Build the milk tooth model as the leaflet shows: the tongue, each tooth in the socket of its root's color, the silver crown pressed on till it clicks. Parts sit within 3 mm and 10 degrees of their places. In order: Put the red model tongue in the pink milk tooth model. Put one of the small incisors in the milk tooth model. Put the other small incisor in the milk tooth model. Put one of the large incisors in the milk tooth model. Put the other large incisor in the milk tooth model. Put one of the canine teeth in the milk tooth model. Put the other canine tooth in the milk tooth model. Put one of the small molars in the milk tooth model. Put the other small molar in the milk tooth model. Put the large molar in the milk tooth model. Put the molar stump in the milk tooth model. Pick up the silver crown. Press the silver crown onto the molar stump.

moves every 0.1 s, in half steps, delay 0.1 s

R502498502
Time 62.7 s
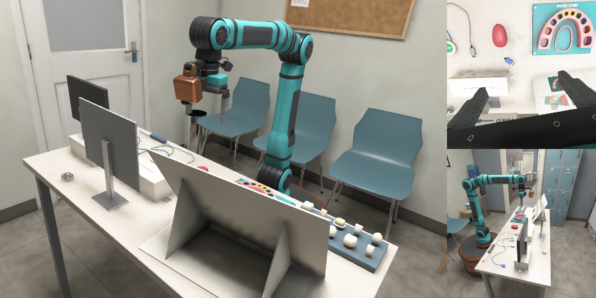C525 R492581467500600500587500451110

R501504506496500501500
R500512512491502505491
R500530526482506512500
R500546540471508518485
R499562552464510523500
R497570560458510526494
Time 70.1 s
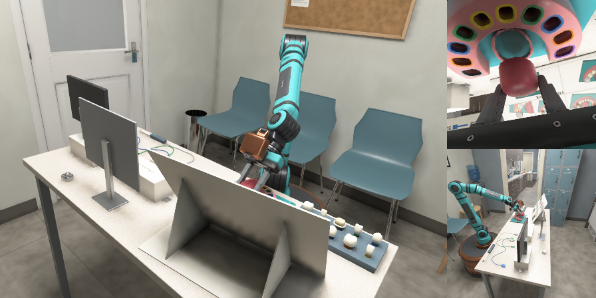C525 R526629447452567444576500435049

R500512502
R498526502
R498540502
R498544502
R500542502
R500538502
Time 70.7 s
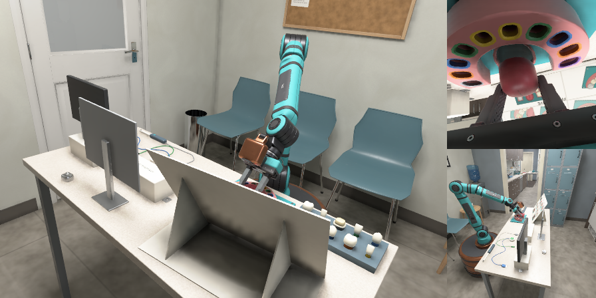C525 R526634447452567444576500435049

R502526502
hold
hold
R500500502
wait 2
R500500502500500500510
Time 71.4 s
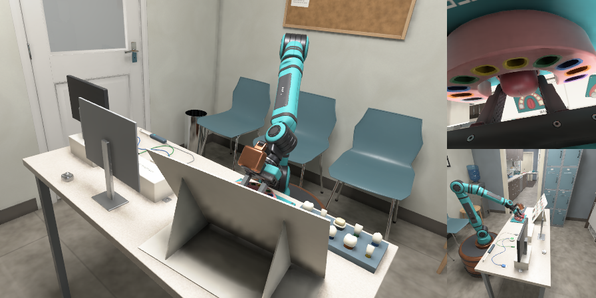C525 R526639447452567443576500435049

hold
hold
hold
R500488502
R500474502
R504448501500498502500
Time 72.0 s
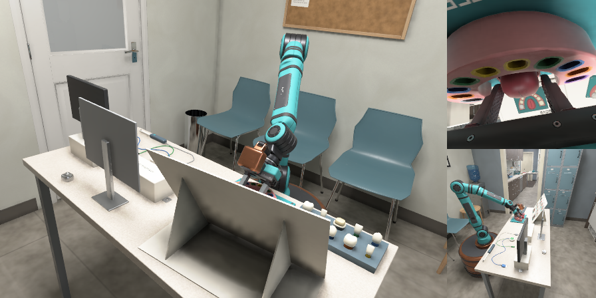C525 R526639447452567443576500435059

R510418497500492502500
R525406495500482500496
R540416490500470500500
R554440488500460500500
R561462482498452500500
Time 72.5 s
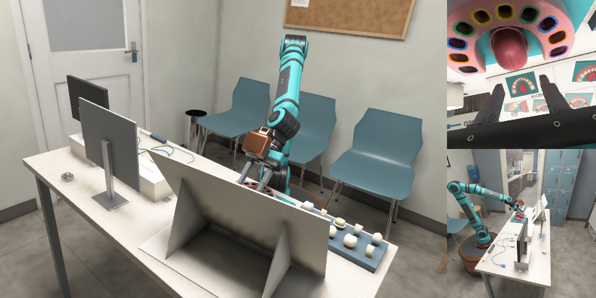C525 R529625447456567440581500441055

R563478483498450500495
R563488483498450500500
R563494483498450500500
R565498485498450500500
R565498485498450500495
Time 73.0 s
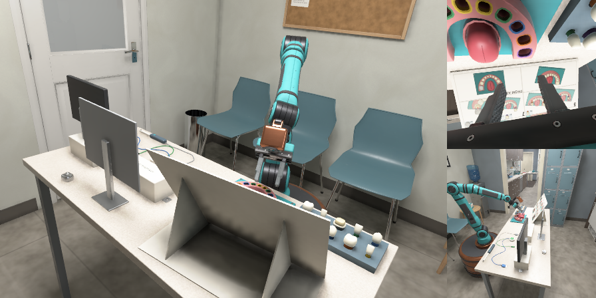C525 R541621443478567429596500471050

R567498485498452500500
R565498483500450500497
R565498483500450500500
R565500485500450498500
R567498485498450498500
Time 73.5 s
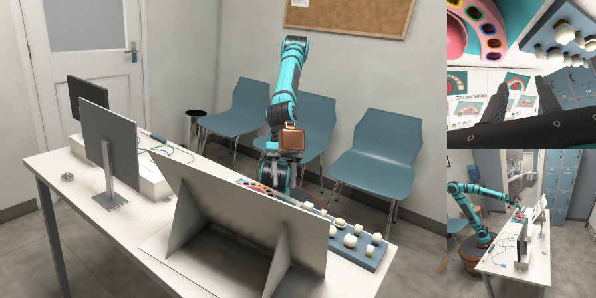C525 R554620439503567425600501505042

R567498485498450498495
R567498485498450498500
R565500485500450498497
R564500487500450498500
R564500487500450498500
